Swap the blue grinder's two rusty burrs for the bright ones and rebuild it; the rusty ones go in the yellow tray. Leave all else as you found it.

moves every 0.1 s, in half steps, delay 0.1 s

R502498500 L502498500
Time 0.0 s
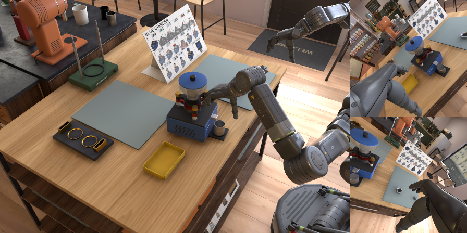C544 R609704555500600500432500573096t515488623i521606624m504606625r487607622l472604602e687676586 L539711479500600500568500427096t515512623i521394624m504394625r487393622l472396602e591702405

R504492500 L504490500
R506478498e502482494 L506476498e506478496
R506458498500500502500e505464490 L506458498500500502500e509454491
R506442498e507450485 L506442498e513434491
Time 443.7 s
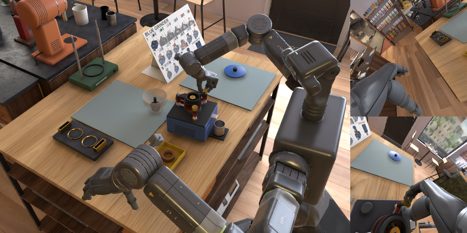C544 R530743548500600500588500548016t517528624i524559625m507560625r490543556l478542551e580673551 L456688371500600500589500454096t515512623i521394624m504394625r487393622l472396602e535673319

R504498498500502500500
hold
R504498498
Rt499514496i499494498m499492497
Rt500506499i499498499m500497499
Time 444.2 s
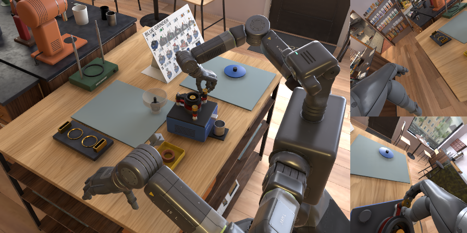C544 R530743548500600501590500544016t516528624i524558624m507560625r490543556l478542551e579673550 L456688371500600500589500454096t515512623i521394624m504394625r487393622l472396602e535673319

R504498498498494500500t500499500i500501500m500501500
R504498498498458500500t500499500i500501500
R504498500500416500500t500498500i500501500m500501500e531480510
R504498500500386500500t499498500i500502500m500502500
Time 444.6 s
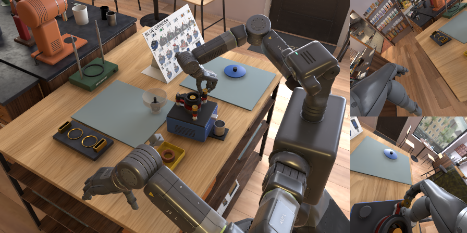C544 R530743547500600500581500558020t516526624i524561625m507561626r490543556l478542551e580672551 L456688371500600500589500454096t515512623i521394624m504394625r487393622l472396602e535673319

R502498500500378500500t499496500i500504500m500505500e560478522
R502498500500376500500t499498500i500507500m500507500r500499502l500499501
R502498500500378500500t499500500i499506500r500498506l501498505
R502500502500378500500i500504500r500498504l501499504e603532547
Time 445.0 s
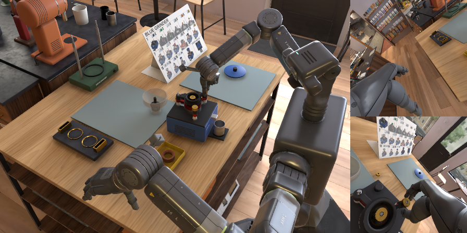C544 R531743547501600500502500600030t515523624i524568625m507568626r490542558l478540553e596669557 L456688371500600500589500454096t515512623i521394624m504394625r487393622l472396602e535672319

R502500502498380502500t500502500i500501500r500499506l501498504
R502500502498380502500t500501500r500499505l501498503e625566544
R502498502500380502500r500499505
R502498504500388502500r500500502l500500502
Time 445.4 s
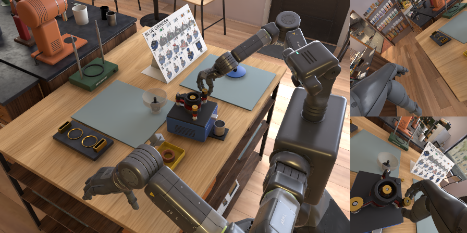C544 R531744547501600500428501570029t515525624i524569625m507569626r490540565l479538558e618680565 L456688371500600500589500454096t515512623i521394624m504394625r487393622l472396602e535673319

R500498504500398502500r500500501
R500498504498406502500
R500500502498412500500l500501501
R498500502498416500500e514504499
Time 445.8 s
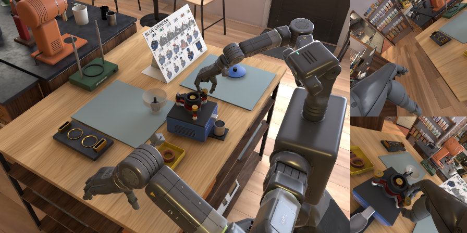C544 R531743547501600501402500518029t515524624i524569625m507569626r490540566l478538559e629686566 L457688371500600500589500454096t515512623i521394624m504394625r487393622l472396602e535673319

R498500502498418500500
R498498504498420502500
R500498502498418502500
R500498502500412500500
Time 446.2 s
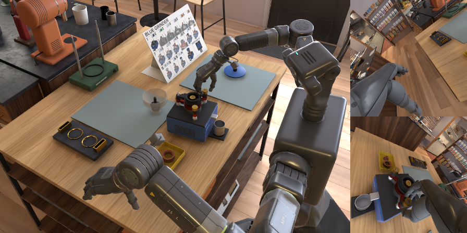C544 R531743547500600500407500463029t515525624i524569625m507569626r490540566l478539560e629687566 L456688371500600500589500454096t515512623i521394624m504394625r487393622l472396602e535673319

R500498502500402500500e436500502
R500500500500394500500
R500500498500386500500
R500502498500380500500e389504487
